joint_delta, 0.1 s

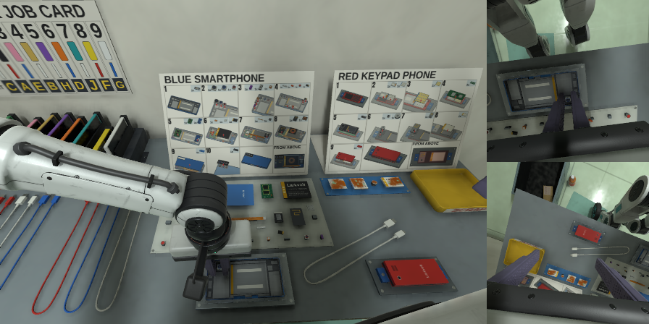R joints 56 118 -42 117 -68 97 -173, 243 -501 252, 0 0 -100, 0 100 0, 128. L joints 98 6 -115 112 89 -64 93, 311 -11 22, 0 0 -100, 20 98 0, 15. Torso joints 354. Base. Camera 147 -21 521, 66 -18 -73, -26 -97 0

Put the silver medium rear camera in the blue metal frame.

L500501501500502499499500
